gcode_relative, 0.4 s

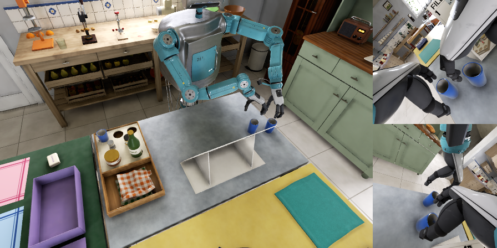R 523 47 136, 0 0 -100, 80 60 0, 76, tips 15 2 125, 21 92 126, 4 92 125. L 593 129 134, 0 0 -100, -92 39 0, 76, tips 15 -1 124, 21 -92 125, 4 -93 125. Base. Camera 930 -815 928, -52 44 -73, 63 77 2

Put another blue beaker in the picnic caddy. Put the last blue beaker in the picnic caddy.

T1 G91 G1 X31.6 Y-13.3 Z-21.2 A0.0 B0.0 C0.0 S69.8
T1 M100 (thumb) 0.0 4.1 0.0
T1 M100 (index) 0.0 -4.0 0.0
T1 M100 (middle) 0.0 -3.2 0.0
T2 G91 G1 X28.4 Y-11.7 Z-20.1 A0.0 B0.0 C0.0 S69.6
T2 M100 (thumb) 0.0 -4.7 0.2
T2 M100 (index) -0.5 3.7 0.5
T2 M100 (middle) 0.0 2.2 0.0
M100 (base) 0.2 0.3 0.0
